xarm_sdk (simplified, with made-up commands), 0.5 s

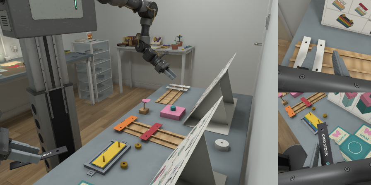R 472 -291 144, 21 76 -62, 96 -27 0, 27. L 251 628 95, 77 21 -60, 26 -96 0, 38. Base. Camera 990 -407 487, -66 65 -37, 71 70 -3
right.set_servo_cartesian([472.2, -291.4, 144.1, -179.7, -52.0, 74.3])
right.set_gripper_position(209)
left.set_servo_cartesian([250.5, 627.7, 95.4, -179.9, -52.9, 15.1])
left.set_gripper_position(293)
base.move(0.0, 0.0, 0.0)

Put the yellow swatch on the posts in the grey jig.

right.set_servo_cartesian([472.3, -291.4, 144.0, -179.7, -52.0, 74.3])
right.set_gripper_position(173)
left.set_servo_cartesian([248.3, 635.1, 62.7, -180.1, -53.1, 16.1])
